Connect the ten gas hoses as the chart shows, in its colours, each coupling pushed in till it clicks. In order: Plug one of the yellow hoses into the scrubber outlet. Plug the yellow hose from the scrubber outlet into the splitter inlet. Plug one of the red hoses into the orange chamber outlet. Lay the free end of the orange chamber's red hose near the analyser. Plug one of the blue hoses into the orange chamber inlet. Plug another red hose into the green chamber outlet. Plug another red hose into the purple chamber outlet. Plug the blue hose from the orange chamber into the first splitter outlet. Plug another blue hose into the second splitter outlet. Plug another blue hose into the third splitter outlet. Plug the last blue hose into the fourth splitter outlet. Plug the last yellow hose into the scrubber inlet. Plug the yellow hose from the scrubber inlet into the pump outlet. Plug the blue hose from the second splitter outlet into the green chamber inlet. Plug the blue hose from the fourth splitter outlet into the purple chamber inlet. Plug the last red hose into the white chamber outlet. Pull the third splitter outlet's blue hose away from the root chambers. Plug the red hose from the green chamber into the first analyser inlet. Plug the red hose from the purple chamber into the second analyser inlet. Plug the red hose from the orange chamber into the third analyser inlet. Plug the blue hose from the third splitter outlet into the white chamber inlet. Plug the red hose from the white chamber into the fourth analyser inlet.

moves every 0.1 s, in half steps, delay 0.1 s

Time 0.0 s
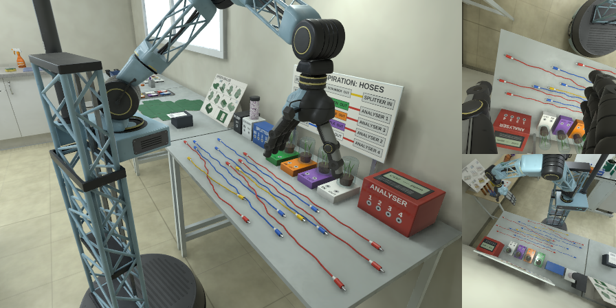C525 R547583411500600500430500571153t500408676i530590678m500590678r470590678e493479507

hold
B500500503
B500500509
B500500519
B500500529
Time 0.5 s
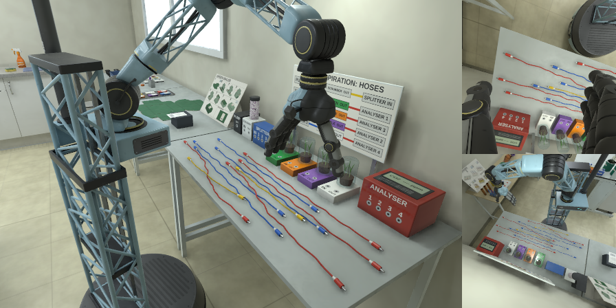C525 R549583415500600500428500570153t500408676i530590678m500590678r470590678e492479510

R500500504 B500500539
B500500547
B500500555
R500498502 B500500562
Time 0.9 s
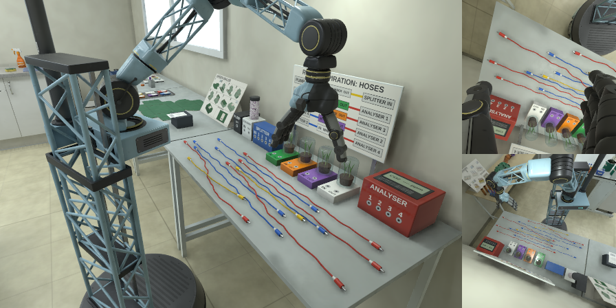C525 R557583437500600500420500559153t500408676i530590678m500590678r470590678e488479523

B500500567
B500500572
R500500500 B500500575
B500500578
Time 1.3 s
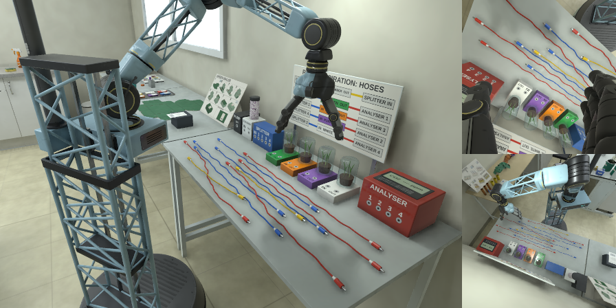C525 R564583472500600500409500541153t500408676i530590678m500590678r470590678e479479542

B500500579
R499500502 B500500578
B500500576
B500500573
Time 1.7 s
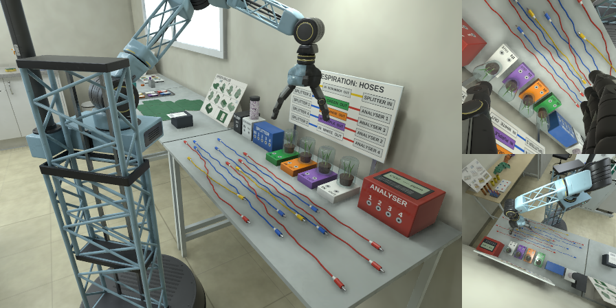C525 R563583511500600500402500520153t500408676i530590678m500590678r470590678e464479560

B500500570
B500500564
B500500557
R500498497 B500500550
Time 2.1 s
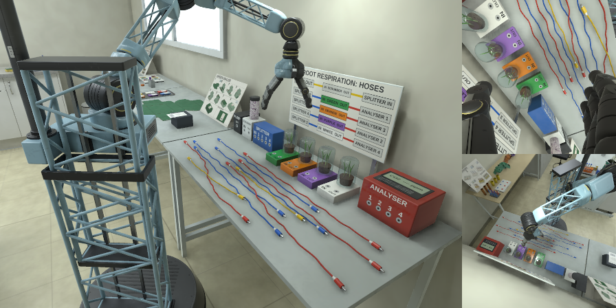C525 R556583543500600500400500501153t500408676i530590678m500590678r470590678e449479573

B500500542
R501500499 B500500533
R501500499 B500500523
B500500514
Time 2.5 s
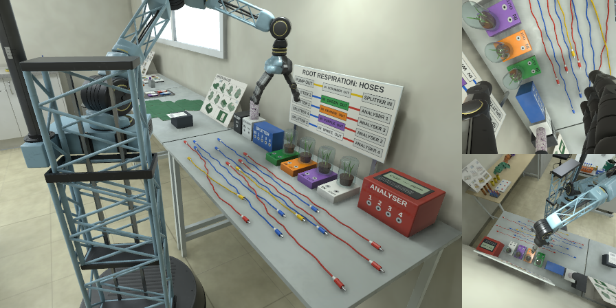C525 R550583559500600500400500490153t500408676i530590678m500590678r470590678e441479578

R502500496 B498500505
B490500501
B477500499
R499498496 B463500500
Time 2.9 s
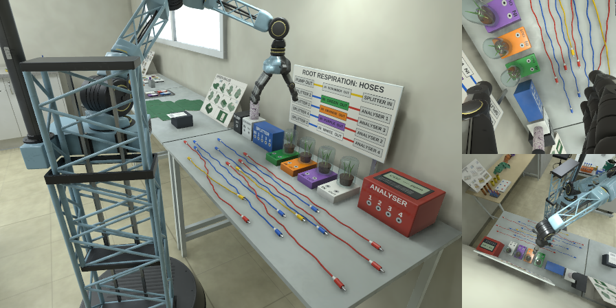C525 R550583557500600500401500489153t500408676i530590678m500590678r470590678e440479574

B452500500
B444500500
B439500500
B436500500
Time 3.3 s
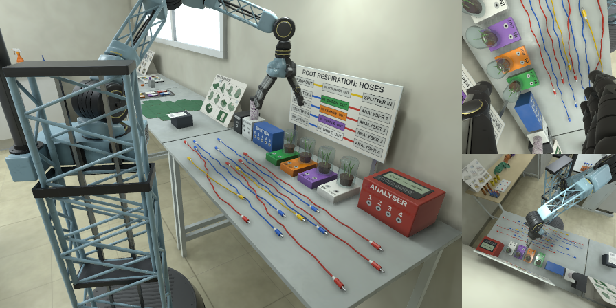C525 R552583534500600500401500489153t500408676i530590678m500590678r470590678e443479551

B437500500
B442500500
B450500501
B460500501
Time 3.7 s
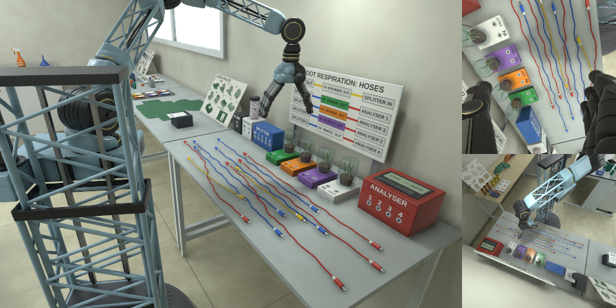C525 R555583509500600500401500489153t500408676i530590678m500590678r470590678e445479527

B473500500
B487500500
B497500497
B500500491
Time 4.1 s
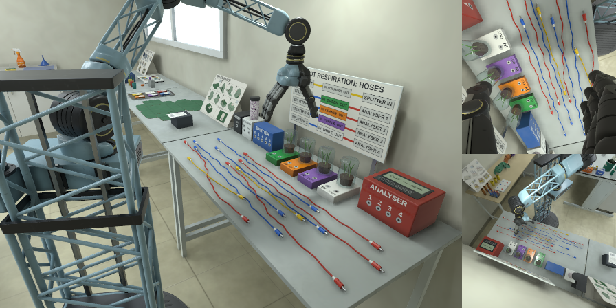C525 R555583502500600500401500489153t500408676i530590678m500590678r470590678e446479520

B500500482
B500500474
R500500497 B501500466
B501500459
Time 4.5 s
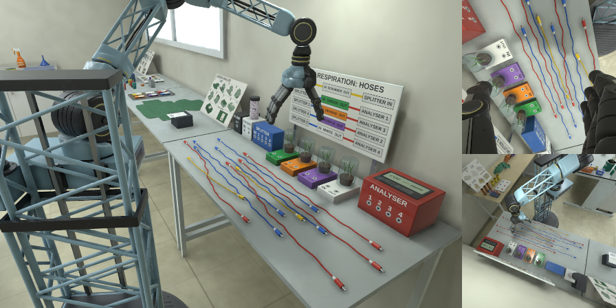C525 R560583491500600500400500496153t500408676i530590678m500590678r470590678e453479516

B501500452
R501500496 B500500445
B500500439
B500500434
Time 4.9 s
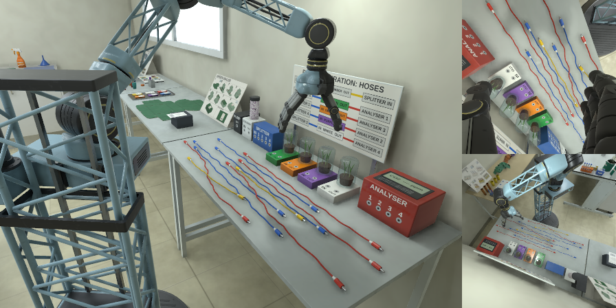C525 R568583465500600500401500512153t500408676i530590678m500590678r470590678e466479507

B500500430
R500498500 B500500426
B500500423
B500500421
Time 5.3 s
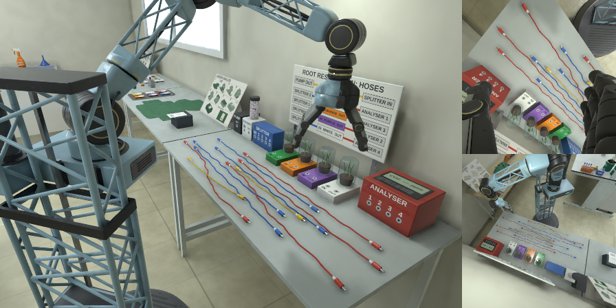C525 R572583428500600500406500533153t500408676i530590678m500590678r470590678e481479491

B500500420
R498500499 B500500420
B500500420
B500500421
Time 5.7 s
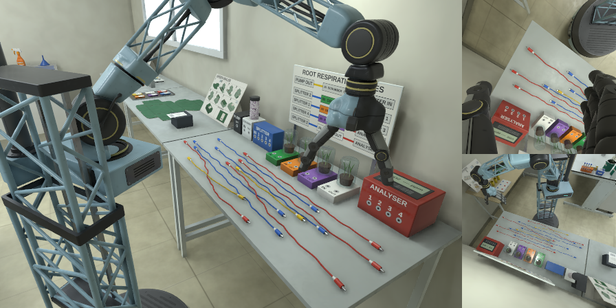C525 R566583388500600500416500554153t500408676i530590678m500590678r470590678e493479470

B500500423
B500500426
B500500430
B500500434
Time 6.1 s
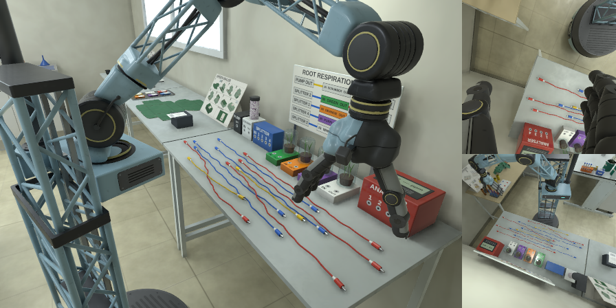C525 R553583352500600500430500571153t500408676i530590678m500590678r470590678e499479449

B500500440
B500500446
R500500502 B500500452
B500500459
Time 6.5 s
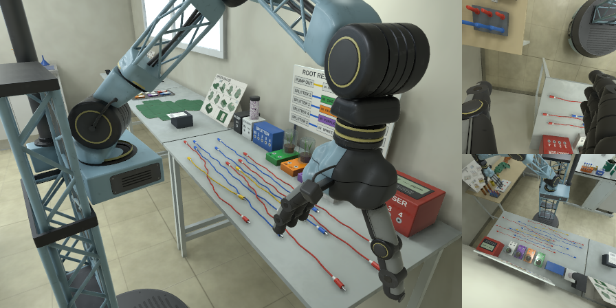C525 R538583328500600500442500582153t500408676i530590678m500590678r470590678e501479432

R502500502 B500500466
B500500474
R500498502 B500500482
R501498504 B500500491
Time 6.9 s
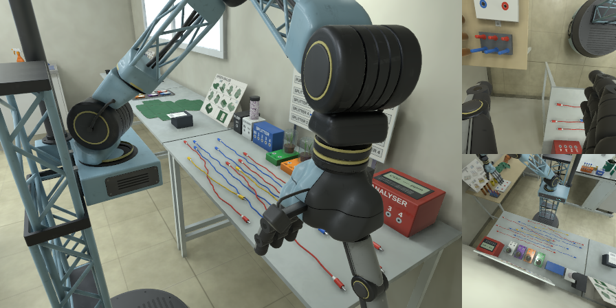C525 R530583318500600500449500586153t500408676i530590678m500590678r470590678e501479424

hold
hold
hold
hold
E508498
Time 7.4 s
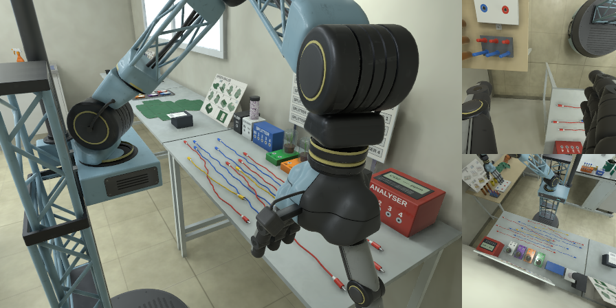C525 R529583317500600500450500586153t500408676i530590678m500590678r470590678e501479424

E532492
E566484
E597477
E613473
